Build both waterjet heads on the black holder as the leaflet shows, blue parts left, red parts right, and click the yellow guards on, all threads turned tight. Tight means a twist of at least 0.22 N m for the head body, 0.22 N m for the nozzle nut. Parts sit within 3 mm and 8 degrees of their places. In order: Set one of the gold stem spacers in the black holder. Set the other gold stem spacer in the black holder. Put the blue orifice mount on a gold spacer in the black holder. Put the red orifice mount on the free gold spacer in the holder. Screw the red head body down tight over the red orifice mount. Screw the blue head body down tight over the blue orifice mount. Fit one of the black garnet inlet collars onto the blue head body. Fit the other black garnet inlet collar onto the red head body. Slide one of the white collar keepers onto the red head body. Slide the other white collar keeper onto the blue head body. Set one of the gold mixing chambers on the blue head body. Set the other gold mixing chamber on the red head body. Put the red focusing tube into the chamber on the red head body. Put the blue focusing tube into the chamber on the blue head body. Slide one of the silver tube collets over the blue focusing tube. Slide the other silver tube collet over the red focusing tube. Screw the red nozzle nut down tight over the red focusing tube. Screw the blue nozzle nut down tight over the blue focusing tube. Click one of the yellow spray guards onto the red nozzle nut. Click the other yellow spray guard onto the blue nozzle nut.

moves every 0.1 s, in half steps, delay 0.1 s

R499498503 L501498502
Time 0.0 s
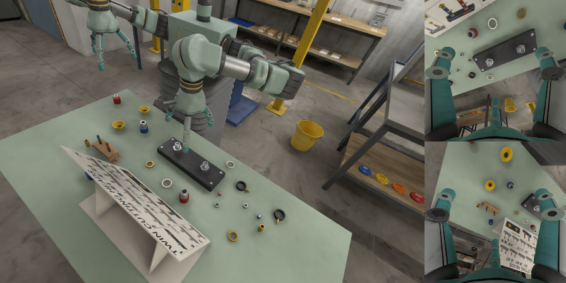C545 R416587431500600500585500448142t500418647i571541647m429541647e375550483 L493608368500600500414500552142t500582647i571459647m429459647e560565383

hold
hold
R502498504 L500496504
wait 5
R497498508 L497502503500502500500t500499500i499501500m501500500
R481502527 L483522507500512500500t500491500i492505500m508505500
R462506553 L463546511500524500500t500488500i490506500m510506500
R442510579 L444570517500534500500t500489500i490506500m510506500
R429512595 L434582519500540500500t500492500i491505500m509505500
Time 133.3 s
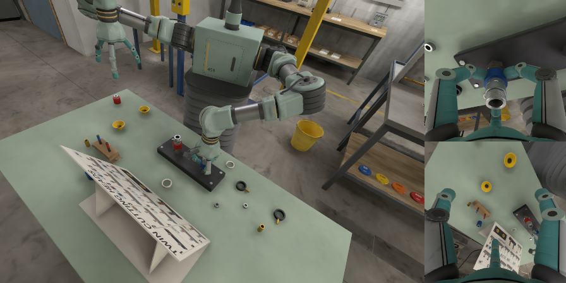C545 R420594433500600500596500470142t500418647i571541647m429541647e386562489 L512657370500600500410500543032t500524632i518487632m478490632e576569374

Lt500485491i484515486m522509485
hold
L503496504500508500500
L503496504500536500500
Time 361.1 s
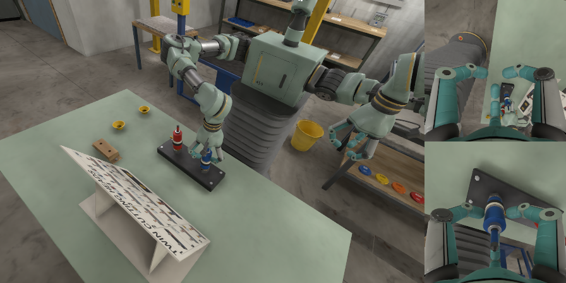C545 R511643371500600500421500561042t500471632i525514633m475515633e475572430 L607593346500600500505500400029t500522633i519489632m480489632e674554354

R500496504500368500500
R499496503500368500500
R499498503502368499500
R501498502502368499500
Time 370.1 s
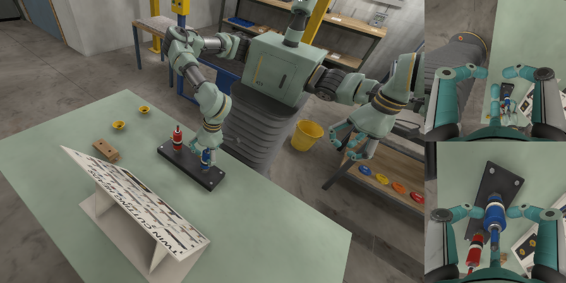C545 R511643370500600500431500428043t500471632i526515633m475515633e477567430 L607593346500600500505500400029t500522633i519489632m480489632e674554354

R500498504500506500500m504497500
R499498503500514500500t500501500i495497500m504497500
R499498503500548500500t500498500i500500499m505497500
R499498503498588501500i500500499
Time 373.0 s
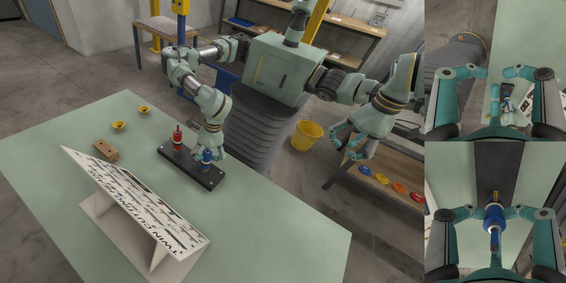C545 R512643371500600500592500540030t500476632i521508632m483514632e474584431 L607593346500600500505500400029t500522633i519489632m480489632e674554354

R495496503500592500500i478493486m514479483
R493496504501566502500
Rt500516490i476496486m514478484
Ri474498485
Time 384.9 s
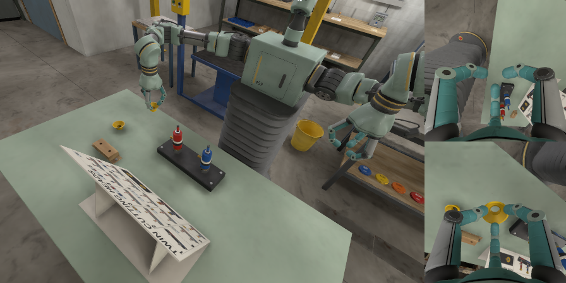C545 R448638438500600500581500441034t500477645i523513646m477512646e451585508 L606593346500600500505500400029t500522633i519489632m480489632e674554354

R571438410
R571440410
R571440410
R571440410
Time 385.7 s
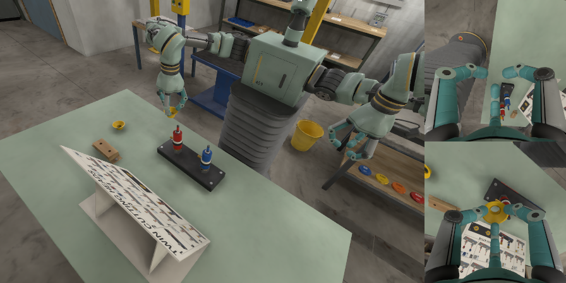C545 R475615402500600500581500441034t500477645i523513646m477512646e453574469 L607593346500600500505500400029t500522633i519489632m480489632e674554354

R542508452
R523520476
hold
hold
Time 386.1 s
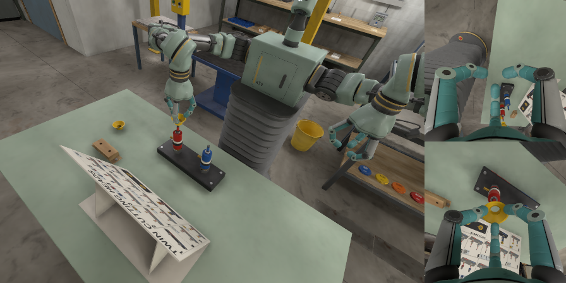C545 R483616393500600501581500441034t500477645i523513646m477512646e458573457 L607593346500600501505501400029t500522633i519489632m480489632e674554354

hold
R499498503
R499500503
R496508505
R494518506
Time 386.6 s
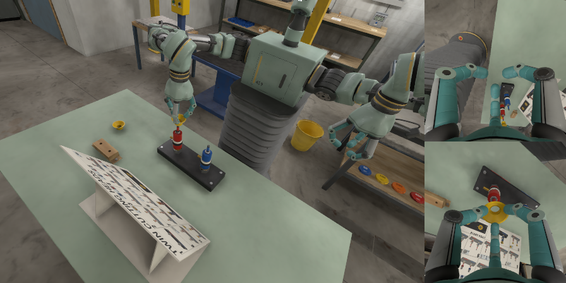C545 R483616393500600500581500441034t500477645i523513646m477512646e458573457 L607593346500600500505500400029t500522633i519489632m480489632e674554354

R494532506
R496542505
R500542504
R500536504
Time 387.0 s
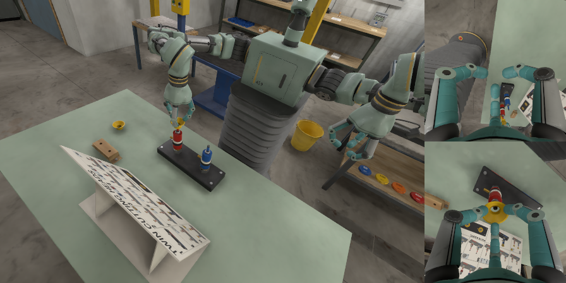C545 R482621393500600500581500441034t500477645i523513646m477512646e457577458 L607593346500600500505500400029t500522633i519489632m480489632e674554354

R501526502
R499520503
R499512503
hold
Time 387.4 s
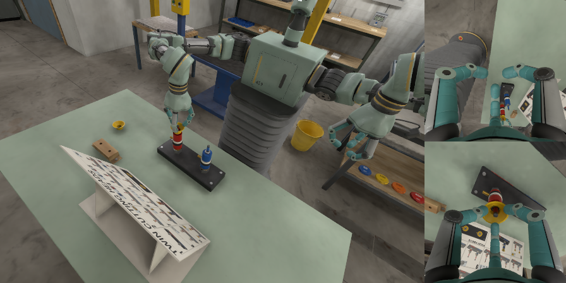C545 R482627393500600500581500441034t500477645i523513646m477513646e456581458 L607593346500600500505500400029t500522633i519489632m480489632e674554354

hold
hold
R499508503
R499516503
R499524503
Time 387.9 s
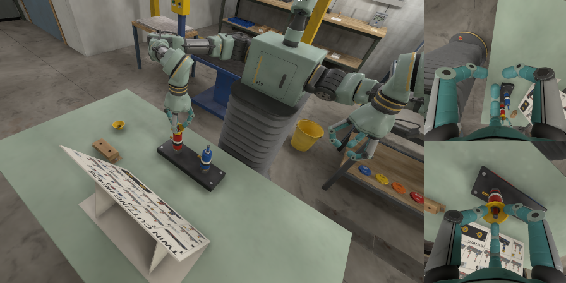C545 R482628393500600500581500441034t500477645i523513646m477512646e456581458 L607593346500600500505500400029t500522633i519489632m480489632e674554354

R499532503
R499532503
R499530503
R499522503
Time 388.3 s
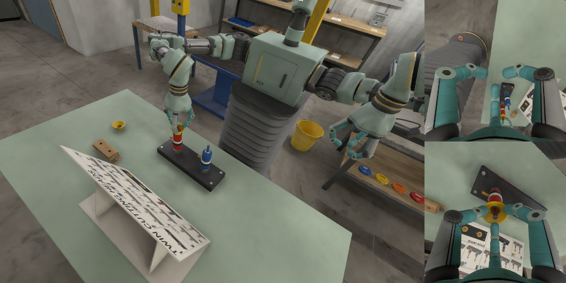C545 R482628393500600499581499441035t500477645i523512645m477512646e456582458 L607593346500600500505500400029t500522633i519489632m480489632e674554354

R499512503
R499502503
R499494503
R500492504
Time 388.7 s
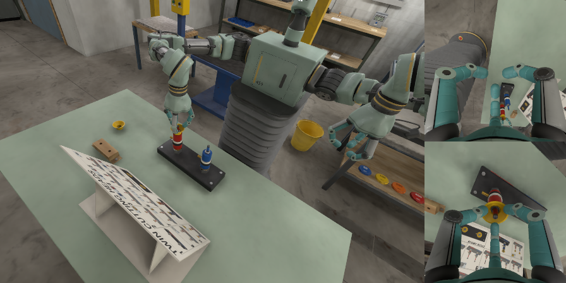C545 R482628393501600500581500441035t500477646i523512646m477512646e456582458 L607593346500600501505501400029t500522633i519489632m480489632e674554354

hold
hold
Ri478488488
Rt500509496i485492493m515493493
R499492503t500494500i500501499m500501499
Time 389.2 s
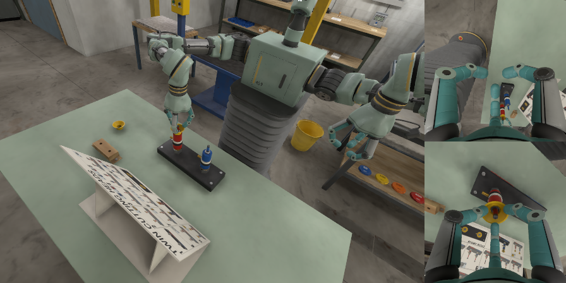C545 R482628393501600500581500441034t500477646i523512646m477512646e456581458 L607593346500600500505500400029t500522633i519489632m480489632e674554354

Rt500484501i511507501m489507501
Rt500482501i513508501m487508501
R502492503i513508501m488508501
R502476503t500495500i506504500m495504500
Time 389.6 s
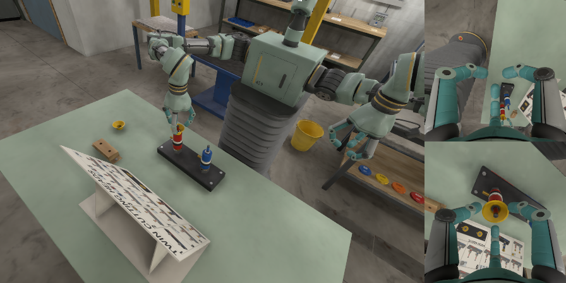C545 R481627393500600500581500441054t500464646i530517647m470517646e456581458 L607593346500600500505500400029t500522633i519489632m480489632e674554354

R496454505t500499500i502501500m499501500
R474446515
R447458528
R420492542i499500500
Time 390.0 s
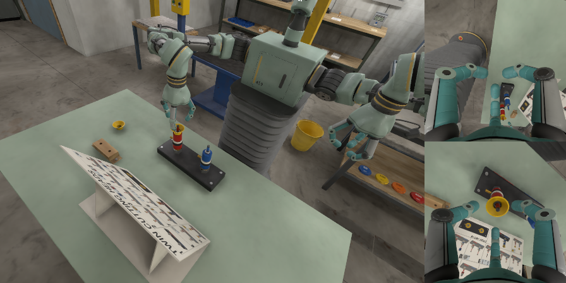C545 R479620394500600500581500441066t500459647i536521647m465520647e456576459 L607593346500600501505501400029t500522633i519489632m480489632e674554354

R406524548
R400544551
R398550550
R399550549
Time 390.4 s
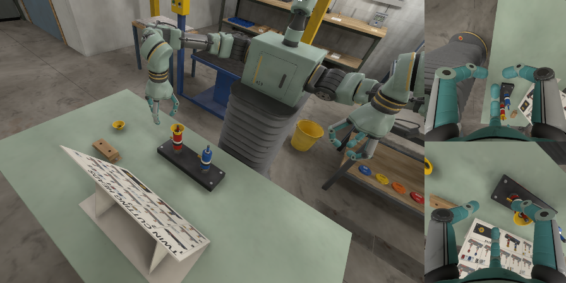C545 R462624402500600500581500441066t500459647i535521647m465520647e453577470 L607593346500600500505500400029t500522633i519489632m480489632e674554354

R399548549
R402548550
R400548551
R399548549
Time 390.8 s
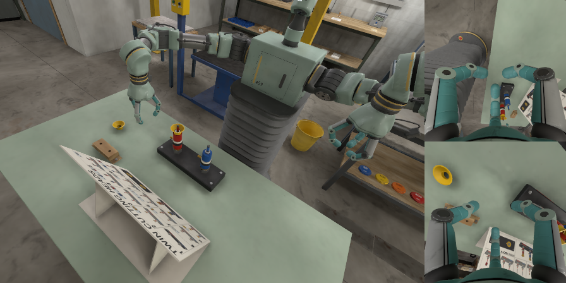C545 R444634411501600500581500441066t500459647i535521647m465520647e450581480 L607593346500600500505500400029t500522633i519489632m480489632e674554354

R399548549
R401548548
R402550550
R405552546
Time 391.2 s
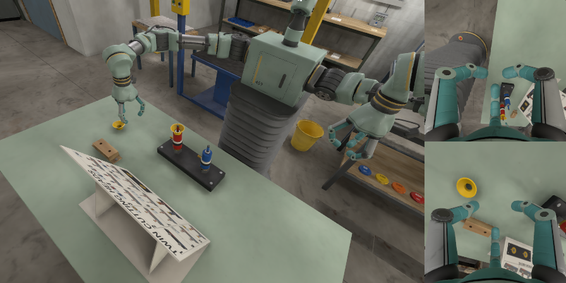C545 R425643420501600500581499441066t500459647i535521647m465520647e450585486 L606593346500600500505500400029t500522633i519489632m480489632e674554354

R413558544
R436564533
R463564520
R486542508
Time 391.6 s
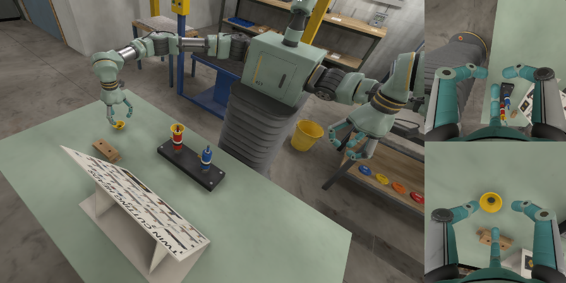C545 R411654427501600500581499441066t500459647i535521647m465520647e450590486 L606593346500600500505500400029t500522633i519489632m480489632e674554354

R497518502
R501500502
hold
hold
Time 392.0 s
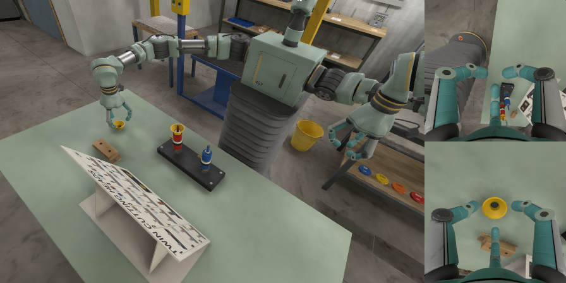C545 R409659427500600500581500441066t500459647i535521647m465520647e450593485 L606593346500600500505500400029t500522633i519489632m480489632e674554354

hold
hold
R501508502
R501520502
R501524502
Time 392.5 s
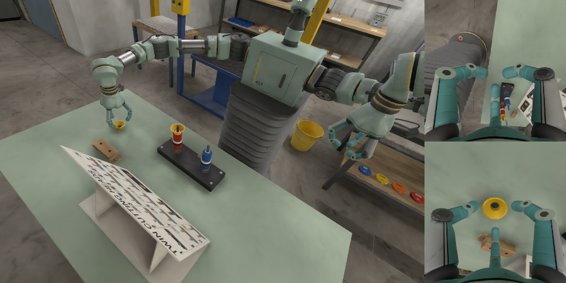C545 R409660428500600500581500441066t500459647i535521647m465520647e450593485 L606593346500600500505500400029t500522633i519489632m480489632e674554354

R501520502
R501510502
hold
hold
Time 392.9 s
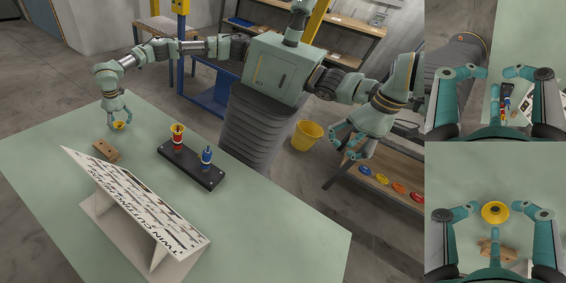C545 R409663427500600500581500441066t500459647i535521647m465520647e450595484 L606593346500600500505500400029t500522633i519489632m480489632e674554354

hold
hold
hold
R502498503
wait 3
Rt500504500i496497500m504498500
Rt500505500m504497500
Rt500505500i495497500m504497500
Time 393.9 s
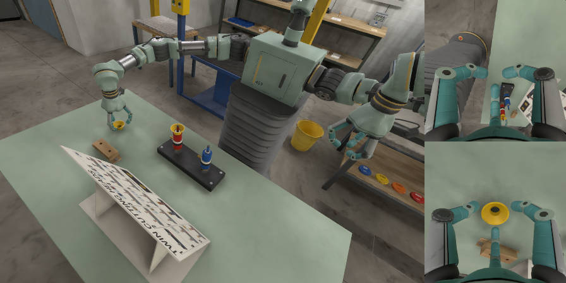C545 R409663428500600500581500441062t500461647i534520647m467519647e450595485 L606593346500600500505500400029t500522633i519489632m480489632e674554354

Rt500505500i495497500m504497500
Rt500505500i495497500m504498500
Rt500505500i495497500m505498500
Rt500505500i495497500m505498500
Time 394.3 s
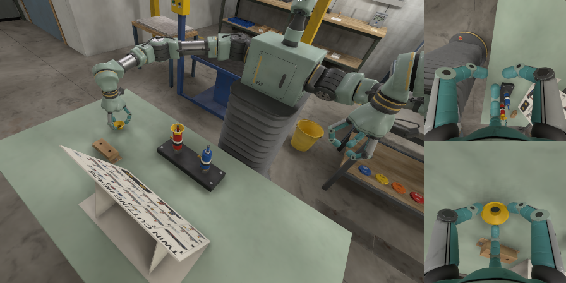C545 R409663428500600500581500441050t500467647i528516647m471516647e450595485 L606593346500600500505500400029t500522633i519489632m480489632e674554354

Rt500503499i495497498m505497498
Rt500505498i492496497m507496497
Rt500507498i491495497m509495497
Rm507496499
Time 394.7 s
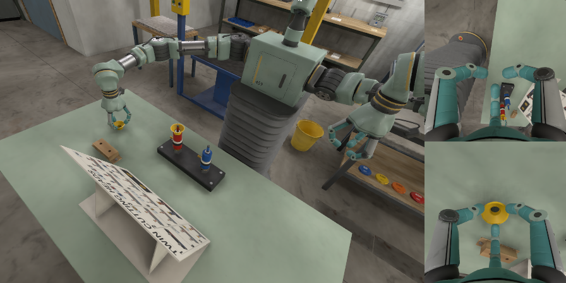C545 R409663428500600500581500441042t500470646i525514646m475515645e450595485 L607593346500600500505500400029t500522633i519489632m480489632e674554354

Ri494497498m506497499
Rt500503499i493497498m507497498
R501498502t500504499i492496497m508496497
R502482503t500505499i491495497m509496497
R502462503t500506498i490495496m510495496
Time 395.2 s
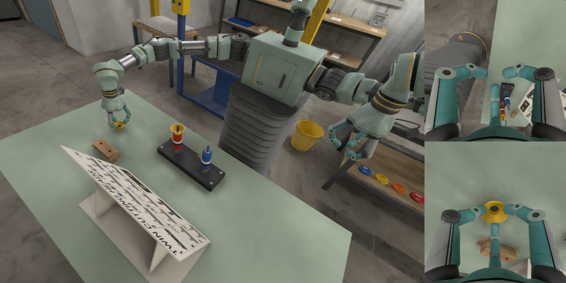C545 R409663428500600500581500441037t500474645i523513646m477513645e450595485 L607593346500600500505500400029t500522633i519489632m480489632e674554354

R501446502i489494496m511495496
R501444502t500507497i488493495m512494495
R503460501t500508497i487493494m513493495
Rt500509496i486492493m514493494
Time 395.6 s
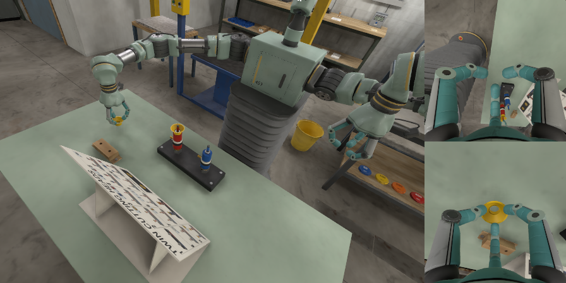C545 R409657428500600500581500441036t500474645i522512646m477513646e450591486 L606593346500600500505500400029t500522633i519489632m480489632e674554354

Rt500510496i485492493m515492493
R501498502t500511495i484491492m516492492
Rt500512495i483490491m518491491
R504494500i482490491
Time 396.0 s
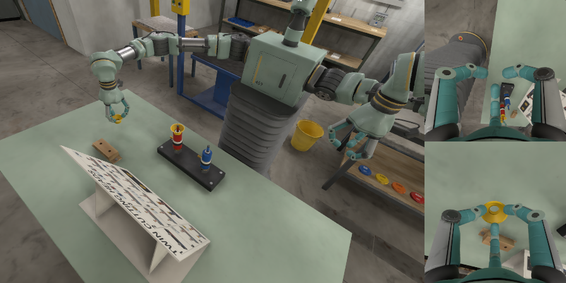C545 R409653428500600500581500441036t500474645i522513646m476512646e450590486 L606593346500600500505500400029t500522633i519489632m480489632e674554354

R522482483t500513495i482489490m520490491
R543466462t500514494i481488489m521490490
R565450441t500515494i480488489m522490489
R578440431
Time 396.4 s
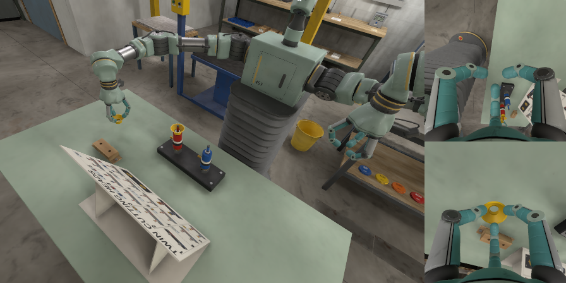C545 R412651425500600500581500441035t500475645i521513646m476512646e450589485 L606593346500600500505500400029t500522633i519489632m480489632e674554354

R584436425
R584434425
R584434425
R585436427
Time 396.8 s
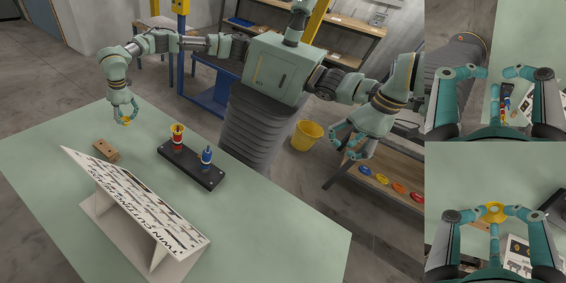C545 R426640411500600500581500441035t500475645i521513646m476512646e451584478 L607593346500600500505500400029t500522633i519489632m480489632e674554354

R588438428
R594442431
R598444434
R601448439
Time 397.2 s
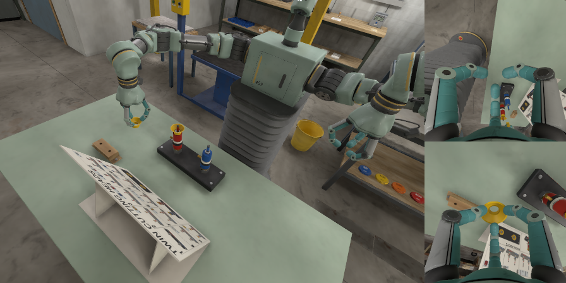C545 R442629398500600500581500441035t500475645i521513646m476512646e453578467 L607593346500600500505500400029t500522633i519489632m480489632e674554354

R604452444
R608456447
R612460451
R614464454
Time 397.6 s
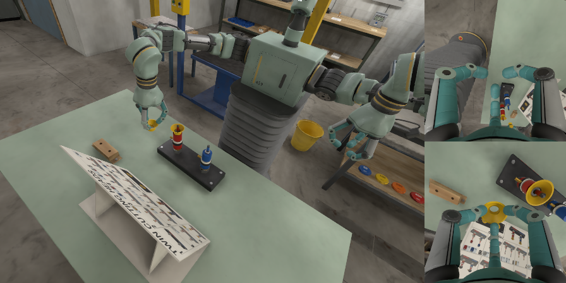C545 R461621387500600500581500441035t500475645i521513646m476512646e458573456 L607593346500600500505500400029t500522633i519489632m480489632e674554354

R617468460
R619472463
R621474467e544498434
R623476470
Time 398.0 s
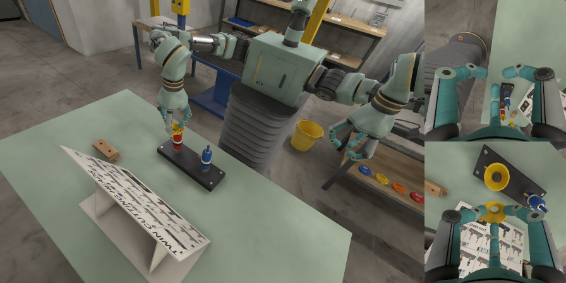C545 R482615378500600500581500441035t500475645i521513646m476512646e464570445 L607593346500600500505500400029t500522633i519489632m480489632e674554354

R623480470
R618484473
R594506480
R564530487
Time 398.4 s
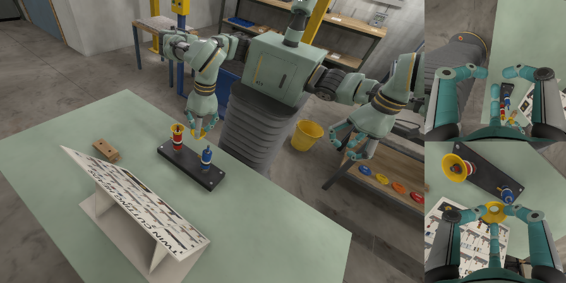C545 R504612372500600500581500441035t500475645i521513646m476512646e473569433 L607593346500600500505500400029t500522633i519489632m480489632e674554354

R529532495
R510516501
hold
hold
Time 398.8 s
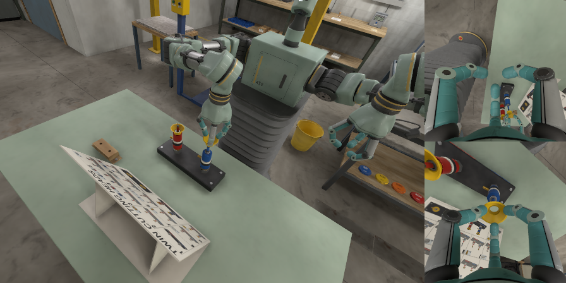C545 R513616370500600500581500441035t500475645i521513646m476512646e477573429 L607593346500600500505500400029t500522633i519489632m480489632e674554354

hold
hold
hold
hold
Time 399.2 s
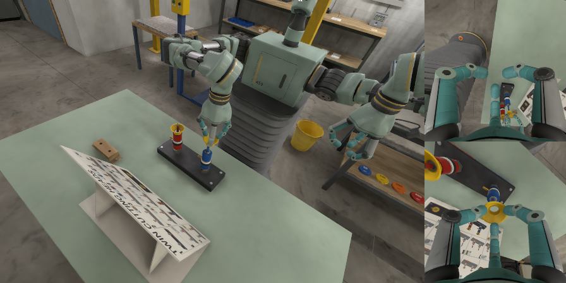C545 R513616370500600500581500441035t500475645i521513646m476512646e477573429 L607593346500600500505500400029t500522633i519489632m480489632e674554354

R497498502
hold
hold
hold
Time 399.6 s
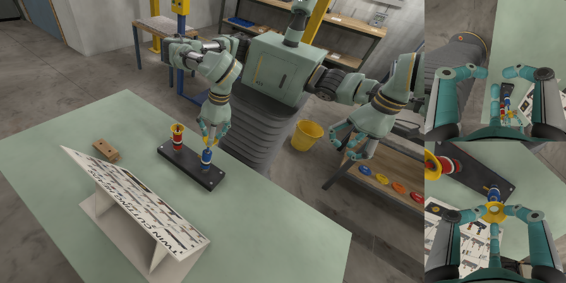C545 R512616370500600500581500441035t500475645i521513646m476512646e477573429 L607593346500600500505500400029t500522633i519489632m480489632e674554354

R498508505
R498520508
R496534509
R497542506
R500540504
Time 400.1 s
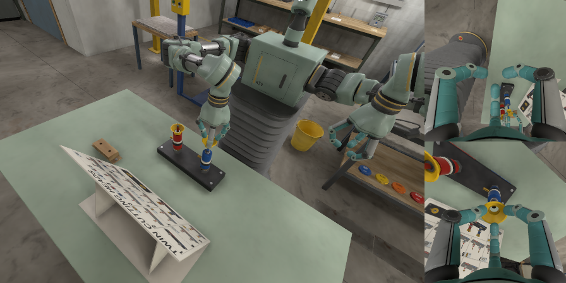C545 R512620370500600500581500441035t500475645i521513646m476512646e476575429 L607593346500600500505500400029t500522633i519489632m480489632e674554354

R502534503
R499526503
R499520503
hold
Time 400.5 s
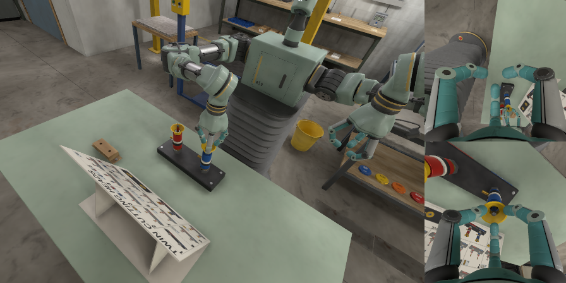C545 R512626370500600500581500441035t500475645i521513646m476512646e475580429 L607593346500600500505500400029t500522633i519489632m480489632e674554354

R500504504
hold
hold
R499508503
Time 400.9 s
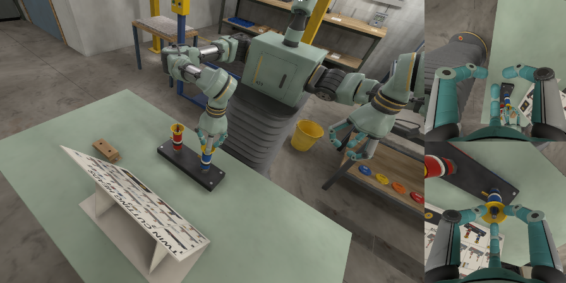C545 R512628371500600500581500441035t500475645i521513646m476512646e475581429 L607593346500600500505500400029t500522633i519489632m480489632e674554354

R499516503
R499526503
R499532503
R499534503
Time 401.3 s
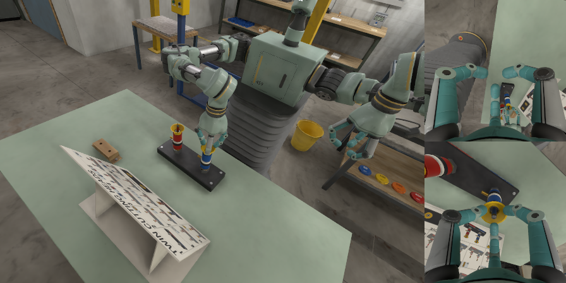C545 R512628371500600499581499441035t500475645i521513645m476511645e475582430 L607593346500600500505500400029t500522633i519489632m480489632e674554354

R499532503
R499522503
R497512504
R497502504
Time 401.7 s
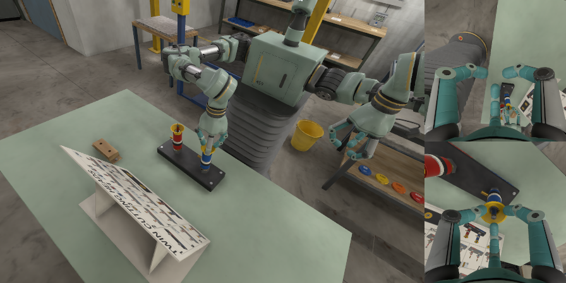C545 R512629371500600499581500441035t500475645i521513645m476511645e475582429 L607593346500600500505500400029t500522633i519489632m480489632e674554354

R497494504
R499492503
hold
hold
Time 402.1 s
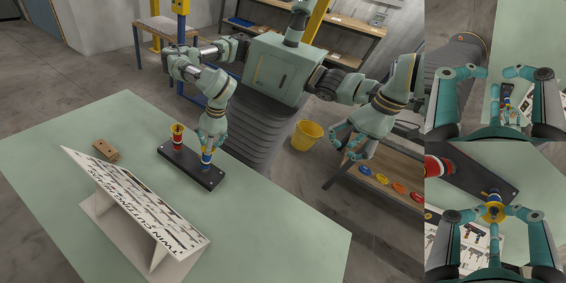C545 R512628370500600500581500441035t500475645i521513645m476511645e475582429 L607593346500600501505501400029t500522633i519489632m480489632e674554354

hold
R499492503t500508496i488492493m515494493
Rt500495500i502501499m500502499
Rt500486501i513507501m490508501
Rt500484501i515508501m488510501
R500490504i513507501m488508501
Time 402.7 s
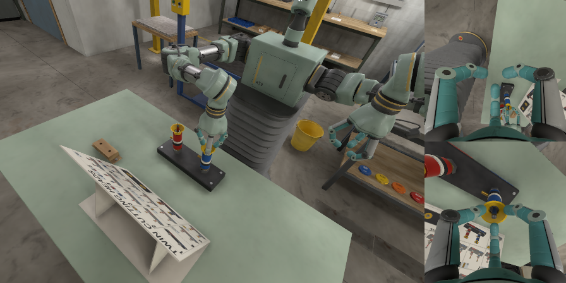C545 R512628370500600500581500441041t500470645i524514645m475513645e475581429 L607593346500600500505500400029t500522633i519489632m480489632e674554354

R500474504t500496501i506503501m494504501
R498450508m498501500
R490428524
R478418547i499500500
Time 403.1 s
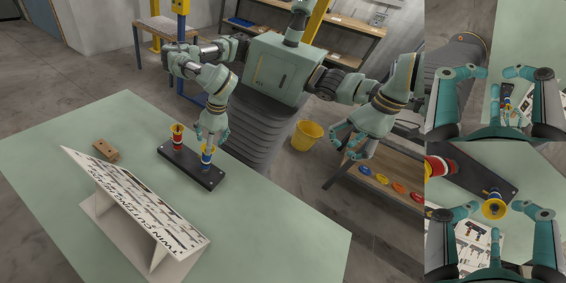C545 R512625370500600500581500441066t500459647i536520647m464521647e475578429 L607593346500600500505500400029t500522633i519489632m480489632e674554354

R463426573
R452442594e449472569
R446456604e445482581
R443460607e445486590
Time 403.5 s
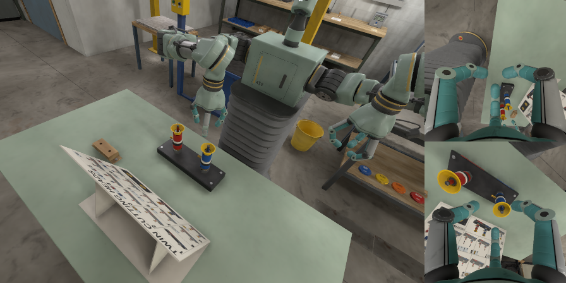C545 R506611381500600500581500441066t500460647i535521647m465520646e469570439 L607593346500600500505501400029t500522633i519489632m480489632e674554354

R445460606
R445460606
R445460606
R447462605
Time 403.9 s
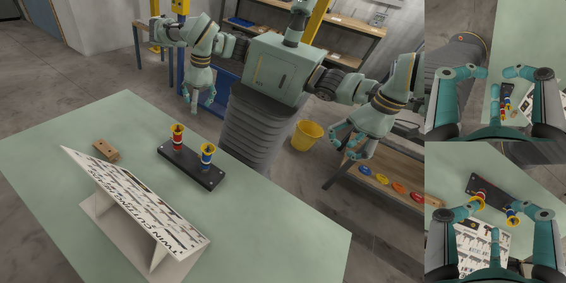C545 R496604400500600500581500441066t500460647i535521647m465520646e459567456 L607593346500600501505501400029t500522633i519489632m480489632e674554354

R454466594
R462472576
R476482548
hold
